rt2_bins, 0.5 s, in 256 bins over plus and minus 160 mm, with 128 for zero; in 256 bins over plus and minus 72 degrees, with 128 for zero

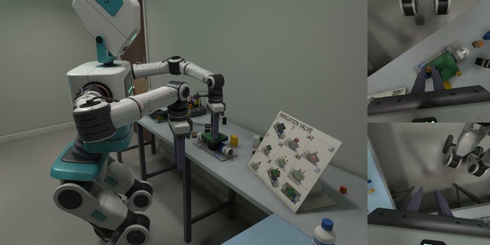R 345 -311 147, 0 0 -100, -17 99 0, 39. L 521 13 101, 0 0 -100, -11 99 0, 19. Base. Camera 324 -1125 616, 4 93 -36, 100 -5 -2

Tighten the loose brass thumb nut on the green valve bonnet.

0 128 128 128 128 128 128 177 128 128 128 128 128 109 188 128 128 128
